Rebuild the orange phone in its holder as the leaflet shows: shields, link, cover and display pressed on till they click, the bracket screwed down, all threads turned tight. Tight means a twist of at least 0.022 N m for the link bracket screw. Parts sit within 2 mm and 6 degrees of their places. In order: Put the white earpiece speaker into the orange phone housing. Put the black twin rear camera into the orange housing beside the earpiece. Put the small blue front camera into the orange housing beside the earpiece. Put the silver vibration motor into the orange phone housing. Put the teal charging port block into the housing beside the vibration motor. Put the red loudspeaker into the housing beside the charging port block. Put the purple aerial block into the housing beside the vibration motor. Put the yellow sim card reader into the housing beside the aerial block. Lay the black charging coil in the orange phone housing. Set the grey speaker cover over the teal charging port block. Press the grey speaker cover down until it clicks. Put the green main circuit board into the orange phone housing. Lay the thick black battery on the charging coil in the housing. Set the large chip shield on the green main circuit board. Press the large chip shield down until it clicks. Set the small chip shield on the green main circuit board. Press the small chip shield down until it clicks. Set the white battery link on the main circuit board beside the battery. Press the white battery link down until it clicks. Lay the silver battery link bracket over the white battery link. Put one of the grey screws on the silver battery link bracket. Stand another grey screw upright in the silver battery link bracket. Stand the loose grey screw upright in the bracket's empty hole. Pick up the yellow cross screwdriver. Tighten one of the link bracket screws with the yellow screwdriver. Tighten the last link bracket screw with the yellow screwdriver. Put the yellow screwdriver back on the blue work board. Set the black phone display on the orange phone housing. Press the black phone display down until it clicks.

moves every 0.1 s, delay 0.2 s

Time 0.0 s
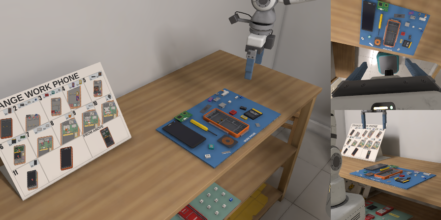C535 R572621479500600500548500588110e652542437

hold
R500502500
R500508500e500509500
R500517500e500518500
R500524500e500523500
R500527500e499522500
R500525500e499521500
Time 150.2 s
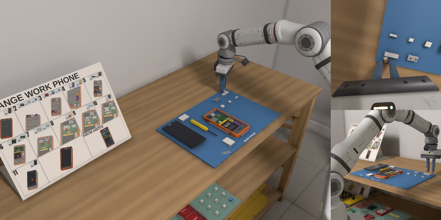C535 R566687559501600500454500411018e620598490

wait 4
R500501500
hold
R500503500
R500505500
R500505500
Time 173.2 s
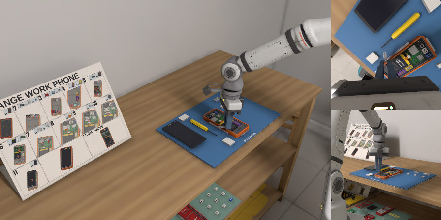C535 R558682487502600492473509596009e625576454

R500506529499474499500
R500509518500484500500
R500508507500493500500
R500505502
R500503500501500500500
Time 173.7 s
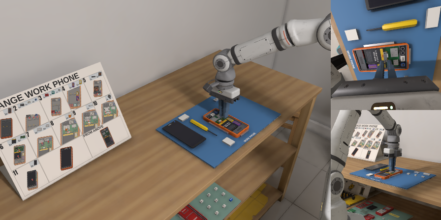C535 R558685503507599492432511572009e620581462

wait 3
R500500500
hold
hold
R500502501500498500500
R500505501499496500500
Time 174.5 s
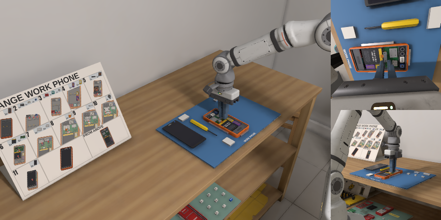C535 R558686503507599492431511572009e620581462

R500505501
R500503500500499500500
hold
hold
R500501500
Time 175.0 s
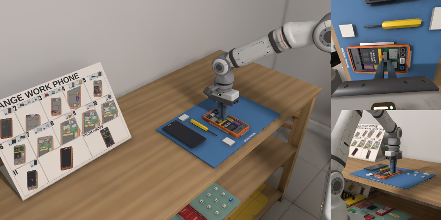C535 R558688504508599492429511569009e619582463

hold
hold
R500500500500500500503
hold
hold
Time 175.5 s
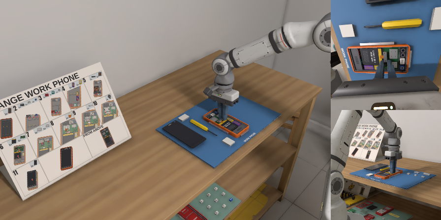C535 R558688504508599492429511569009e619582463

R501499500
R501497500
R500495500
R500494500500500500510
R500495500
